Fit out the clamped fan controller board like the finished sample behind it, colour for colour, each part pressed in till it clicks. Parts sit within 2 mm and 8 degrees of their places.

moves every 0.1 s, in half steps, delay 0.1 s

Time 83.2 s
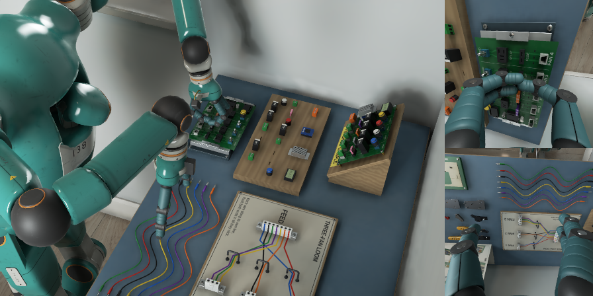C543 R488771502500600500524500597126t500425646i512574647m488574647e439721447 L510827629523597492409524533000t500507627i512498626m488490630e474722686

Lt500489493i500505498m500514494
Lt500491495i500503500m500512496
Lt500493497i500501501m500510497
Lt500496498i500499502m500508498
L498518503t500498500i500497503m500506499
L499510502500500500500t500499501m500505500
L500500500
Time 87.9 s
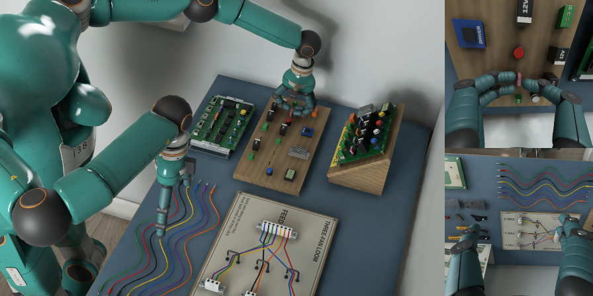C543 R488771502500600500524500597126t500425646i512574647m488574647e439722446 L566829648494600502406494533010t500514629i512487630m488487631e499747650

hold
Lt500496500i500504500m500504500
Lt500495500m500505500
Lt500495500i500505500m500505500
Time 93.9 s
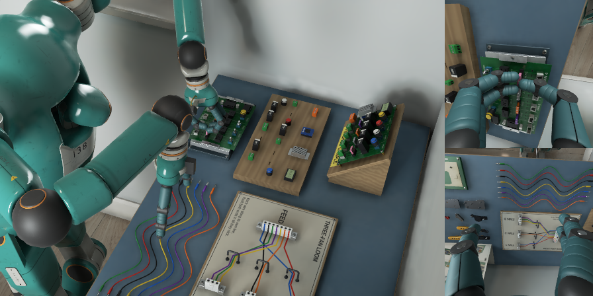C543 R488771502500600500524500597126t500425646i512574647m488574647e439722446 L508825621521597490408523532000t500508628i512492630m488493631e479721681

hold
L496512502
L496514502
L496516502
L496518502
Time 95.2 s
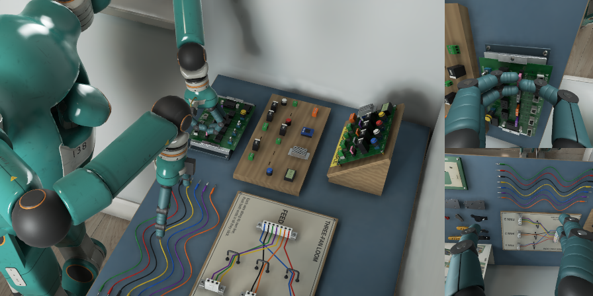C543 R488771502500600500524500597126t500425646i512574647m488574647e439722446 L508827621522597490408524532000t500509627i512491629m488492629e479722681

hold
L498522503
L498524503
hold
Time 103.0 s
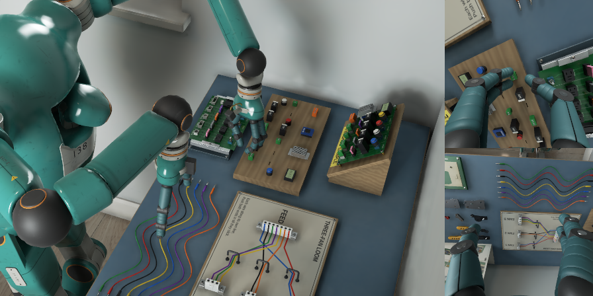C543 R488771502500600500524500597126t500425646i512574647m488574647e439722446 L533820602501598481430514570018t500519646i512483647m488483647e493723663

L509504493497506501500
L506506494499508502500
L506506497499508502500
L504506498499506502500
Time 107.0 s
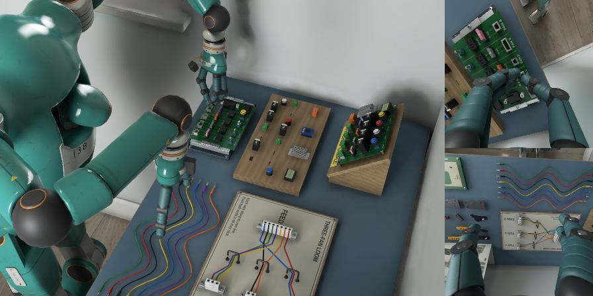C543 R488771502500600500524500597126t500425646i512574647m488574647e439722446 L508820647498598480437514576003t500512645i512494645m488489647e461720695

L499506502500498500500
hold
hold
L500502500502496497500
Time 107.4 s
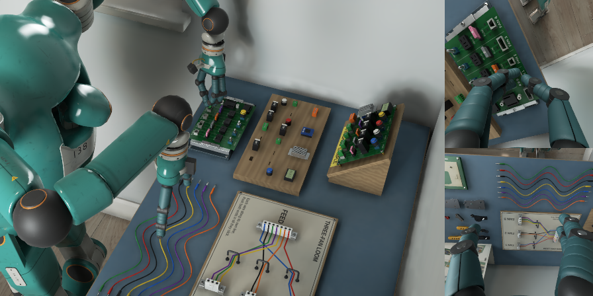C543 R488771502500600500524500597126t500425646i512574647m488574647e439722446 L508822648498598480436514576003t500512645i512494645m488489647e461720695

L498502499502492492500
L498504499502494492500
L500506500
L500508500
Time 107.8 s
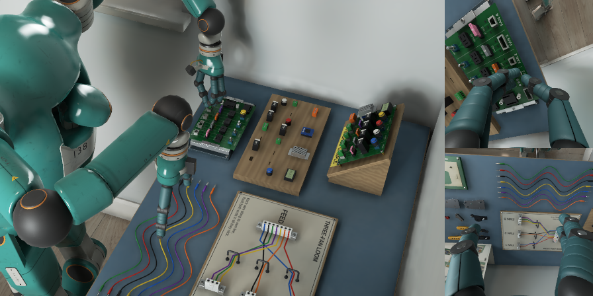C543 R488771502500600500524500597126t500425646i512574647m488574647e439722446 L508822648503598481434516573003t500512645i512494645m488489647e460720696

L500508500
L500508500
hold
L500502500
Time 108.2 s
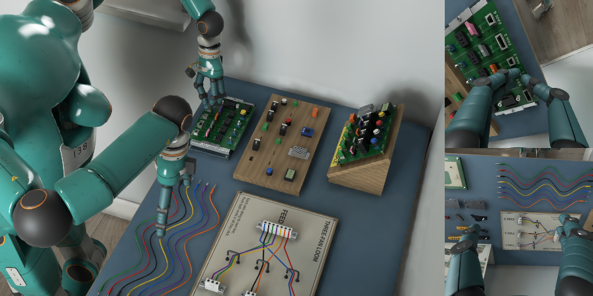C543 R488771502500600500524500597126t500425646i512574647m488574647e439722446 L508824648503598481434516573003t500512645i512494645m488489647e460720695

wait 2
Lt500499500m500503499
Lt500501500m500500501
Lt500502500i500498500m500498500
Lt500503500i500497500m500497500
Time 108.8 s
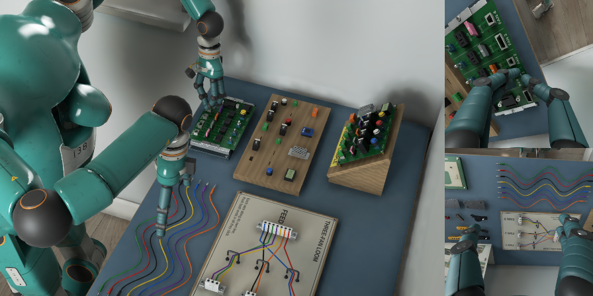C543 R488771502500600500524500597126t500425646i512574647m488574647e439722446 L508824648503598481434516573004t500513645i512494645m488488647e460720695

Lt500504500i500495500m500496499
hold
Lt500501500i500494501
Li500495501m500499500
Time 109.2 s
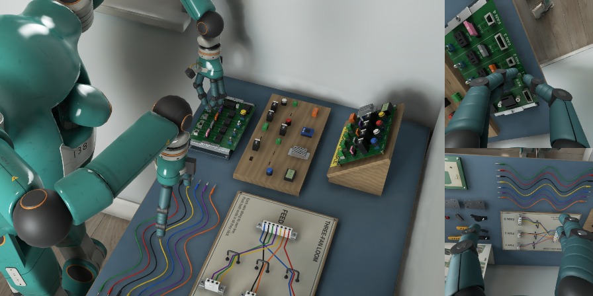C543 R488771502500600500524500597126t500425646i512574647m488574647e440722446 L508824648503598481434516573011t500516645i512490645m488485647e460720695

L500496500i500496501
L500486500t500500501i500497501
L503480499504502500500t500496500i500504500m500505500
L505484499514504499500t500496500i500504500e513486489
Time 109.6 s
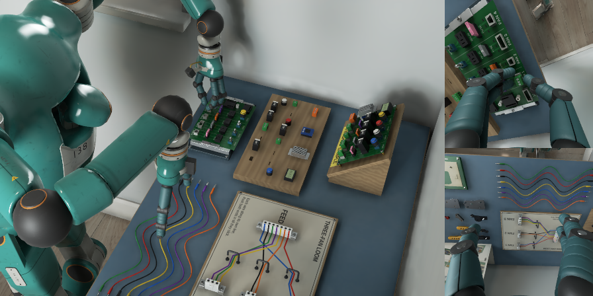C543 R488771502500600500524500597126t500425646i512574647m488574647e439722446 L508823648503598481434516573014t500516645i512486646m488484647e460720696

L508490498522504499500t500495500i500505500m500505500e524490484
L511494497522504499500t500496500i500504500m500505500
L507502500516504500500t500496500i500504500m500505500
L504504500t500495500i500505500m500505500
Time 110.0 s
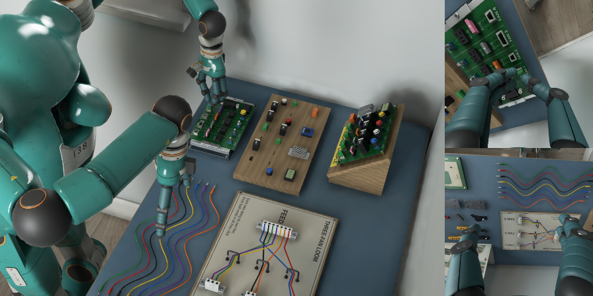C543 R488771502500600500524500597126t500425646i512574647m488574647e439722446 L509820648503600494436506577004t500511645i512490646m488489647e464718693

L500508500t500495500i500505500m500505500
L497512501t500498499i500501499m500502499
L497514501t500495498i500504498m500505498
L496518502t500492496i500507497m500507497
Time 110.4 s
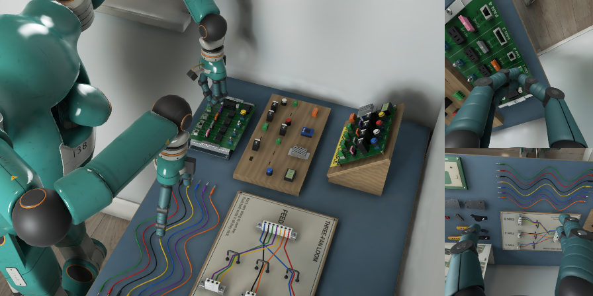C543 R488771502500600500524500597126t500425646i512574647m488574647e439722446 L510821648503600497437504577000t500506645i512495646m488494647e465719692

L496520502t500491497i500508497m500508497
L497524501
L498526503
L498530503
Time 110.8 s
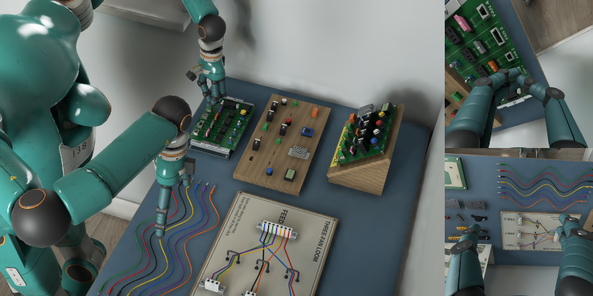C543 R487771502500600500524500597126t500425646i512574647m488574647e439722446 L509822649503600498437504578000t500503643i512494646m488496646e465719692

hold
hold
L499518502
L500506500
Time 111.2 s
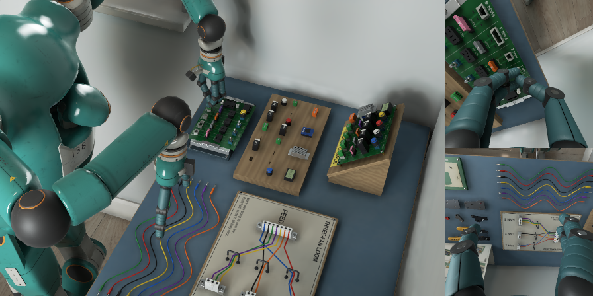C543 R487772502500600500524500597126t500425646i512574647m488574647e439722446 L509822649503600497437504578000t500503642i512494646m488496646e465719692

L509492493497500501500t500499500i500504498m500503498
L525480482495500501500t500509501i500496499m500494499
L550476467492500502500t500515502i500488501m500488501
L570484453492500502500t500514502i500488501m500488501
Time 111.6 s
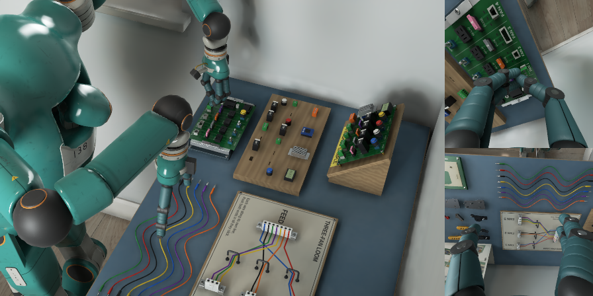C543 R488771502500600500524500597126t500425646i512574647m488574647e439722446 L513819646502600495437505577000t500506643i512494646m488494645e466719692

L580494443492500502500m500491501e566506448
L584498440494500503500e567508442
L583500442495498501500e563516440
L580504443493498500500e558524441
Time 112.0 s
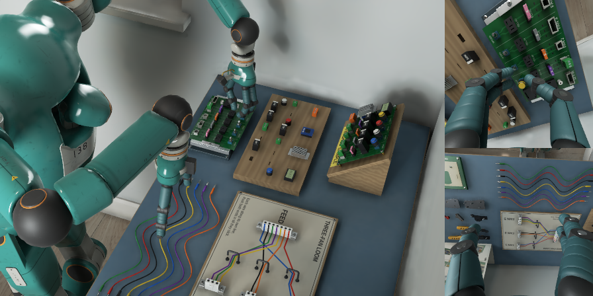C543 R488771502500600500524500597126t500425646i512574647m488574647e439722446 L530817634500599489437508577018t500518645i512483647m488483647e479720681

L582506444492500502500e553530438
L578512446492500502500e550538435
L568514452493500500500e542538441
L555518463495500501500e532538449
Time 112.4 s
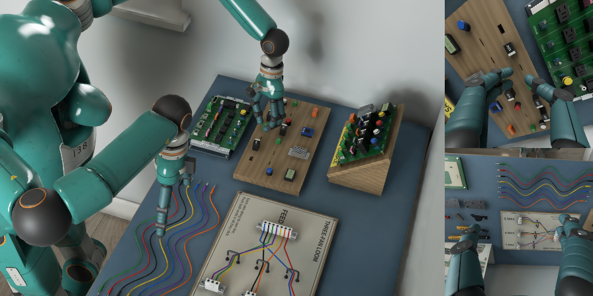C543 R488771502500600500524500597126t500425646i512574647m488574647e439721446 L547819621498599483436512576018t500518645i512483647m488483647e490726668

L535520476495500501500e522532467
L522518487496500500500
L508514495
hold
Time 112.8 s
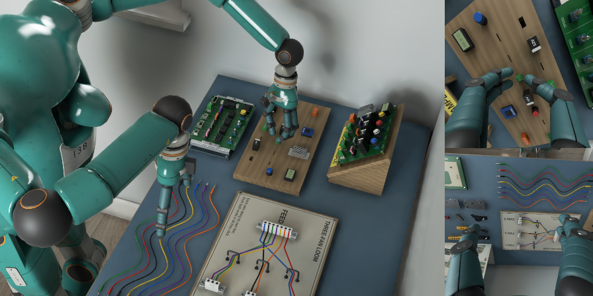C543 R488771502500600500524500597126t500425646i512574647m488574647e439722446 L554823617497598480436514576018t500518645i512483647m488483647e496733660

hold
hold
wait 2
L502512501500502500500
L502522501500504500500
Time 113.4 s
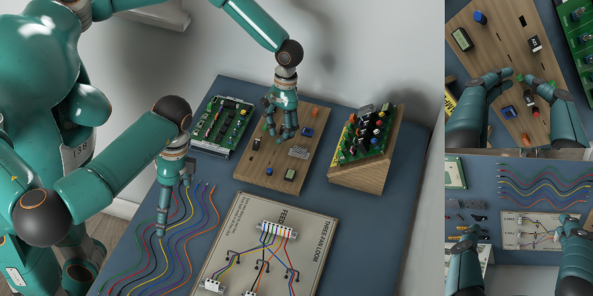C543 R488771502500600500524500597126t500425646i512574647m488574647e439722446 L554823617497598480436514576018t500518645i512483647m488483647e496734659

L500524500
L501516498t500496500i500505500m500504500
L500508500t500495500m500505500
Li500505500m500505500
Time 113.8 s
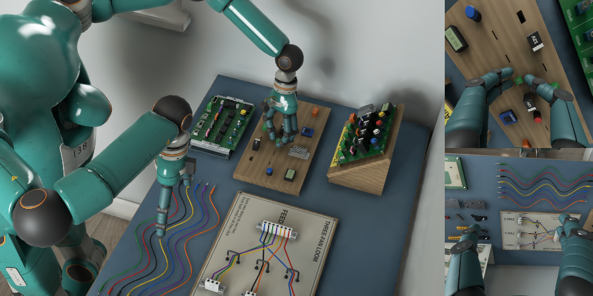C543 R488771502500600500524500597126t500425646i512574647m488574647e439722446 L554826617497598480438514577017t500518645i512483647m488483647e496736658

Lt500496500i500506500m500505500
Lt500496500i500505500m500505500
Lt500501501i500506500m500501500
Lt500501500i500506499
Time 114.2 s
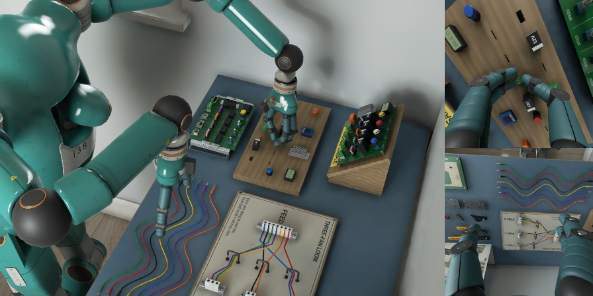C543 R488771502500600500524500597126t500425646i512574647m488574647e439722446 L554827617497598480438513577007t500513645i512490647m488488647e496737658

Lt500498499i500502499m500504499
Lt500494498i500503498m500507498
L501502498t500491497i500503498m500508497
L501494498i500503498
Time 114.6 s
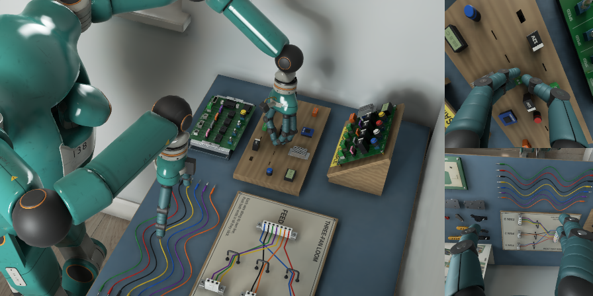C543 R488771502500600500524500597126t500425646i512574647m488574647e439722446 L554827617497598480438514577004t500513645i512495646m488489647e496737658

L497482501i500503499m500508497
L483474509m500509496
L462472517t500496498i500500501
L440474527t500498500i500497501m500507498e466456554
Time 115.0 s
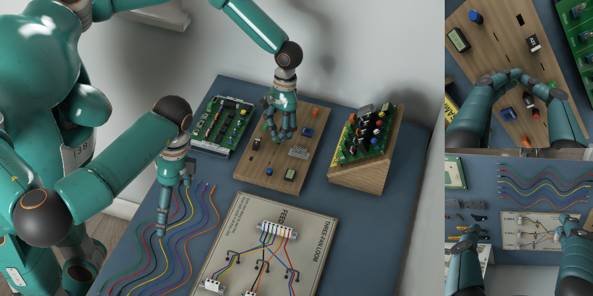C543 R488771502500600500524500597126t500425646i512574647m488574647e439722446 L553824617497598480438514577000t500510644i512498644m488488647e495734661

L425478537500498500500t500499500m500506498e456454562
L416480541e449458567
L411482540
L411486540t500497499
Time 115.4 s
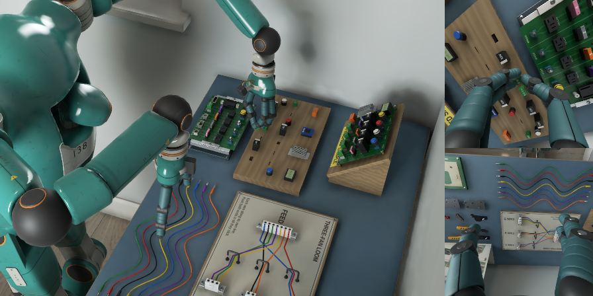C543 R488771502500600500524500597126t500425646i512574647m488574647e439722446 L538818625498598480437514576003t500512645i512495645m488488647e486725674

L411488540
L411496540m500505498
L415502538
L427510533499498502500
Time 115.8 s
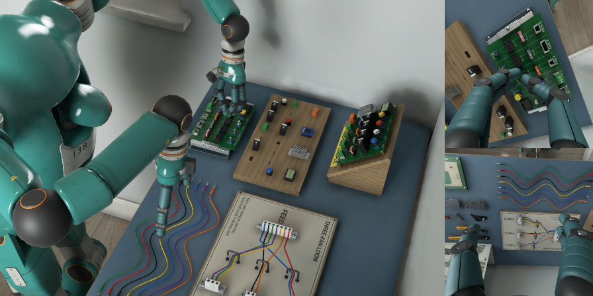C543 R488771502500600500524500597126t500425646i512574647m488574647e439722446 L518816634498598480437514576003t500512645i512495645m488488647e472720687

L443518526
L465524516
L484524507
L494516503
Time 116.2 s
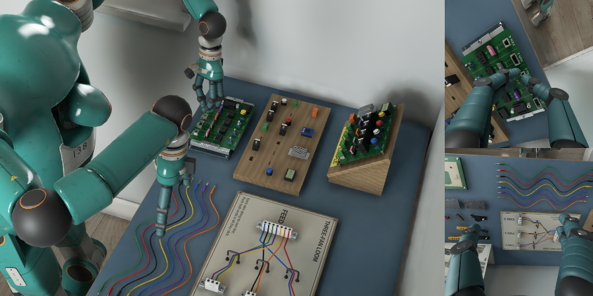C543 R488771502500600500524500597126t500425646i512574647m488574647e439722446 L506820639498598480436514576003t500512645i512495645m488488647e463720694

Le505496496
hold
hold
L500502500499500497500
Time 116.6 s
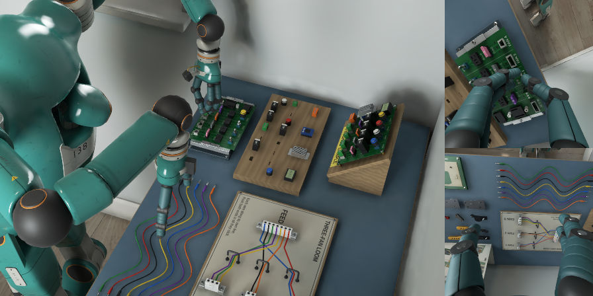C543 R488771502500600500524500597126t500425646i512574647m488574647e439722446 L505822640498598480436514576003t500512645i512495645m488488647e464720693

L499504502499498495500
L499506502
L500508500
L503508499
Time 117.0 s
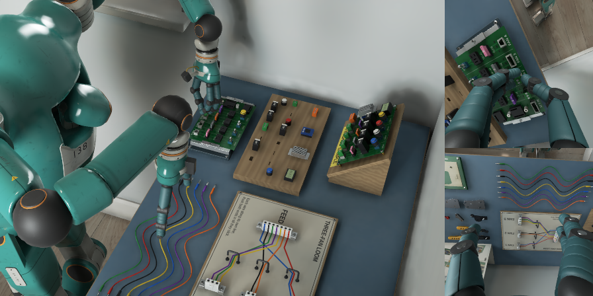C543 R488771502500600500524500597126t500425646i512574647m488574647e439722446 L505822640500598479436516575003t500512645i512495645m488488647e463720694

L500508500
L500506500
L500506500
hold
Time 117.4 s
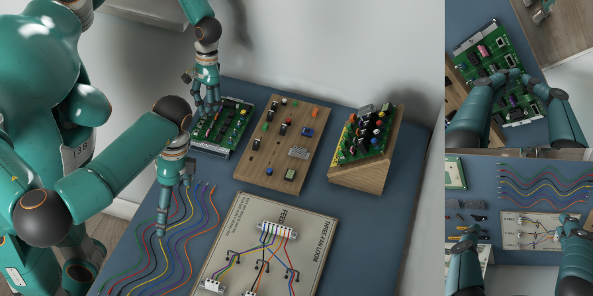C543 R488771502500600500524500597126t500425646i512574647m488574647e439722446 L505824640500598479436516575003t500512645i512495645m488489647e464720693

Lt500496498m500505498
Lt500495498i500501500m500506498
Lm500507498
Lm500506498
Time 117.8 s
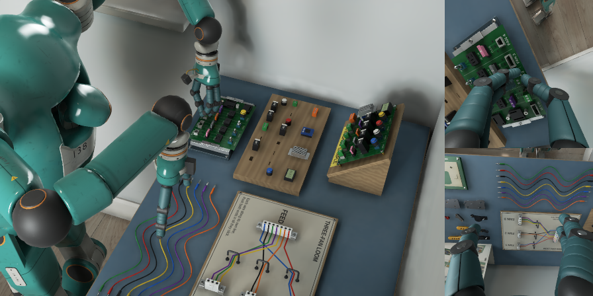C543 R488771502500600500524500597126t500425646i512574647m488574647e439722446 L505824640500598479436516575002t500511645i512496645m488489647e464720693

Lt500499500m500502500
Lt500501500i500498500m500499500
Lt500503500i500497500m500498500
Lt500504500i500495500m500496500
Lt500504500i500495500m500496500
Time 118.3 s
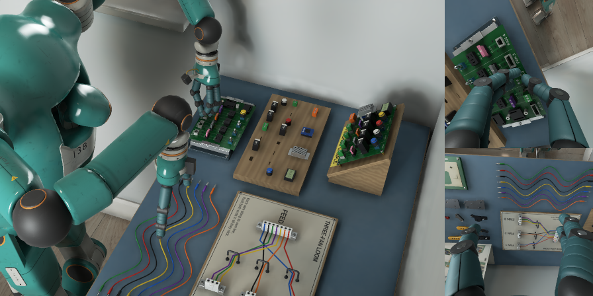C543 R488771502500600500524500597126t500425646i512574647m488574647e439722446 L505824640500598479436516575005t500513645i512495645m488487647e464720693

hold
Lt500501500i500494501
L500498500i500495501m500500499
L500490500i500495501
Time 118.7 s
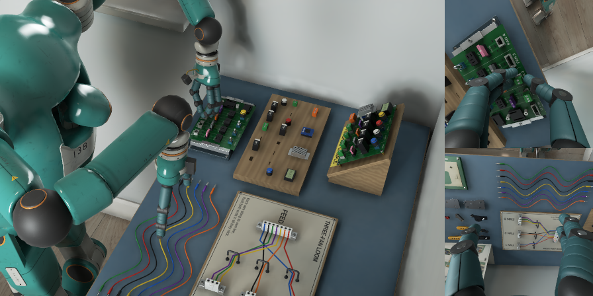C543 R488771502500600500524500597126t500425646i512574647m488574647e439722446 L505824640500598479436516575013t500517645i512489645m488484647e464720693

L500482500503500499500t500496500i500503501m500506499
L504480498511500497500i500503501m500505500
L508486495520502498500t500496500i500504500
L509494496524502498500t500496500i500505500m500505500
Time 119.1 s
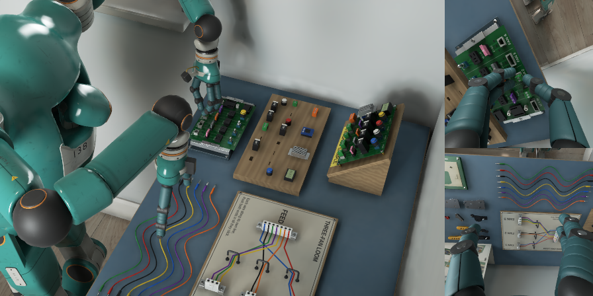C543 R488771502500600500524500597126t500425646i512574647m488574647e439722446 L505821640501598483436514576009t500514645i512488647m488487646e463719693

L508498498523500497500t500496500i500505500m500505500
L505502499514500496500t500496500i500505500m500505500
L500508500t500496500i500504500m500505500
L496512502t500496500i500503500
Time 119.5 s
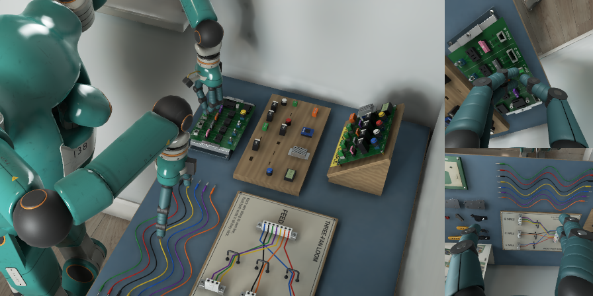C543 R488771502500600500524500597126t500425646i512574647m488574647e439722446 L507821639503600497437504577000t500510645i512493647m488492647e469719690

L498516503t500498499i500503499m500502499
L497522505t500496498i500506497m500505497
L497526505t500493497i500509496m500508496
L497526505i500509496
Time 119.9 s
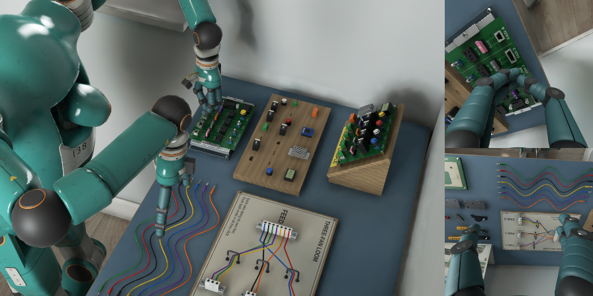C543 R488771502500600500524500597126t500425646i512574647m488574647e439722446 L506822640503600498437504577000t500503642i512495647m488495646e469720690

L498526503m500508497
hold
hold
L502514501
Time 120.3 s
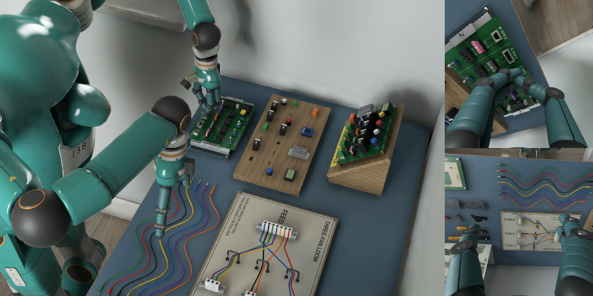C543 R487771502500600500524500597126t500425646i512574647m488574647e439722446 L506823640504600498437504577000t500501641i512496646m488496646e468720690

L502502501t500497500m500507497
L513488498496500502500t500502501i500503498m500502498
L526476495495500501500t500510503i500493500m500493500
L554474488492500502500t500515503i500487501m500487501e515490486
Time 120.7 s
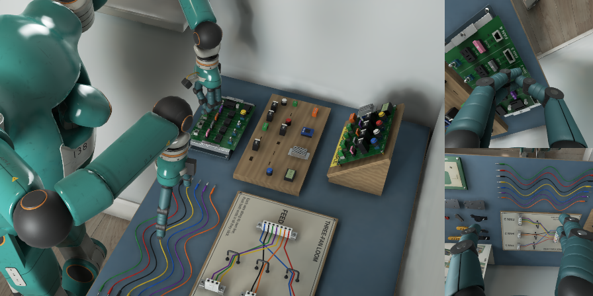C543 R488771502500600500524500597126t500425646i512574647m488574647e440722446 L508821640502600496437504577000t500503642i512497646m488496646e468719690

L574484481491500504500t500515503i500487501e535498472
L590494477491500504500m500491501e548508461
L595502477491500504500e553516457
L595504477490500501500e553522454
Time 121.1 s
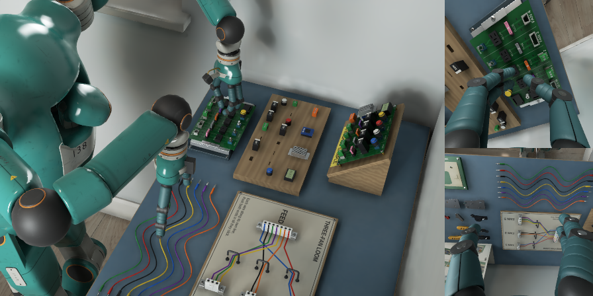C543 R488771502500600500524500597126t500425646i512574647m488574647e439722446 L521818637500600490437507577015t500517645i512485647m488485647e475720685

L587510479492500502500
L574512481493498500500
L558520485492498502500
L539522493493500500500
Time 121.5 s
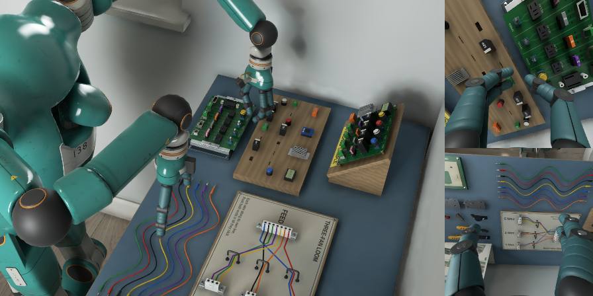C543 R488771502500600500524500597126t500425646i512574647m488574647e439722446 L540819632498599484436511576018t500518645i512483647m488483647e485726675

L522520494496500500500
L508512498
hold
hold
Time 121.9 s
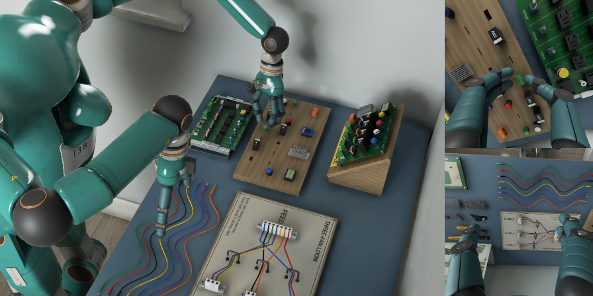C543 R488771502500600500524500597126t500425646i512574647m488574647e439722446 L546823630497598480436514576018t500518645i512483647m488483647e489731672

L499502502
hold
hold
L500514500500502500500
L500524500
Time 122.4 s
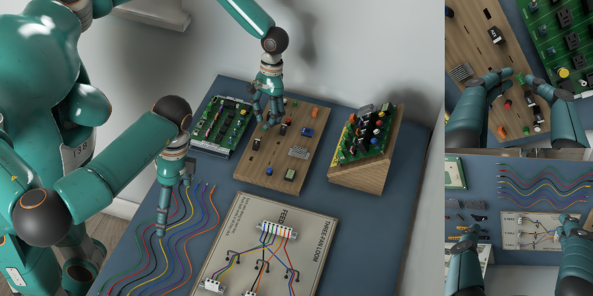C543 R488771502500600500524500597126t500425646i512574647m488574647e439722446 L546823630498598480436514576018t500518645i512483647m488483647e489731672

L500524500
L500514500t500497500i500505500m500504500
Lt500496500m500505500
L500506500i500505500m500505500
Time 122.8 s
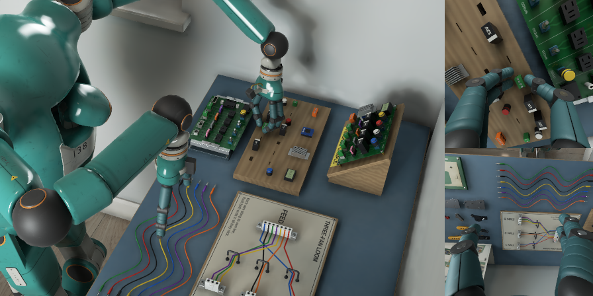C543 R488771502500600500524500597126t500425646i512574647m488574647e439722446 L546827630497598480437514576016t500517645i512485647m488484647e489733671

L500506500t500496501i500506500m500505500
Lt500496501i500505500m500505500
Li500506500m500505500
Lt500499500i500503500m500501500
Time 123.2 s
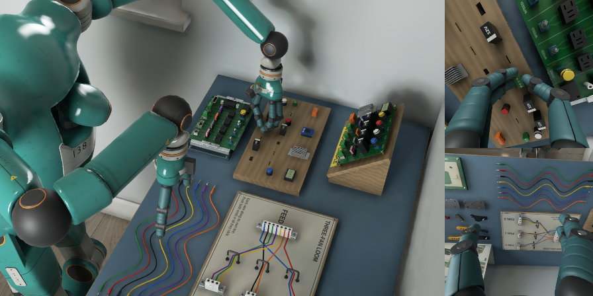C543 R488771502500600500524500597126t500425646i512574647m488574647e439722446 L546827631497598480437513576006t500513646i512491647m488488647e489733671

Lt500497498i500502498m500504498
Lt500494497i500503498m500506497
L499504497t500491496i500504497m500508496
L499494497t500492497
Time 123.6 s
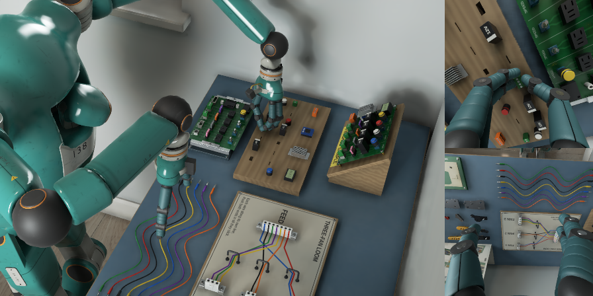C543 R488771502500600500524500597126t500425646i512574647m488574647e439722446 L546827630497598480437513576003t500512645i512495645m488489647e489733671

L498480499t500493498
L486462501t500494498e487468513
L467454501m500509497
L440460499i500502500
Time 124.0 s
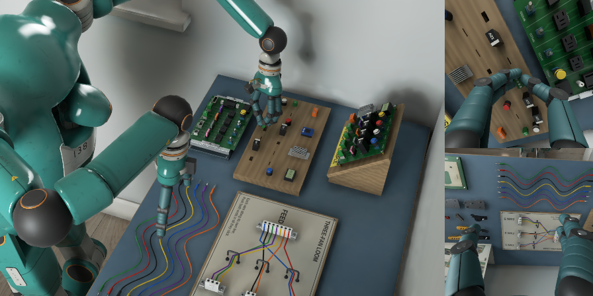C543 R488771502500600500524500597126t500425646i512574647m488574647e439722446 L544821630498598480437514576001t500511645i512497644m488488647e488730672

L417472499
L404482501
L400492501
L399502498e453480537
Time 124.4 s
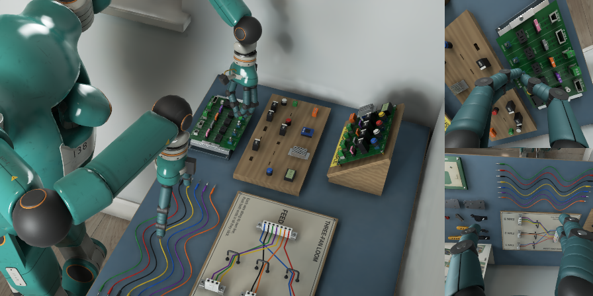C543 R488771502500600500524500597126t500425646i512574647m488574647e439722446 L526816630498598480437514576001t500511645i512498644m488488647e478722682

L403508499e459486529
L419514499e467494525
L434522501e478502517
L458520501
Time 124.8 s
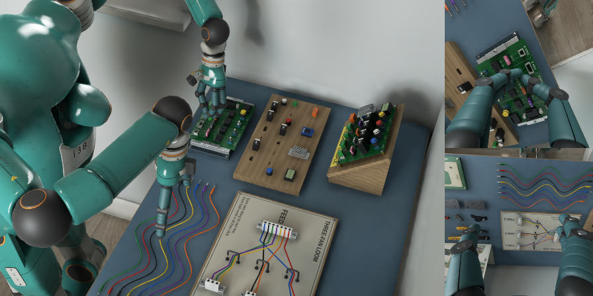C543 R488771502500600500524500597126t500425646i512574647m488574647e439722446 L506818630498598480437514576001t500511645i512498644m488489647e469719689

L475522499
L491514499
hold
hold
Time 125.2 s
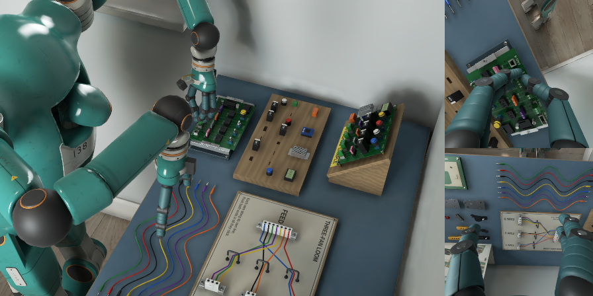C543 R488771502500600500524500597126t500425646i512574647m488574647e439722446 L502822630497598480437514576001t500511645i512498644m488489647e468720691

hold
L498502503499500495500
L497504505500502488500
L498506503501502491500i500502499m500510496
L500506500
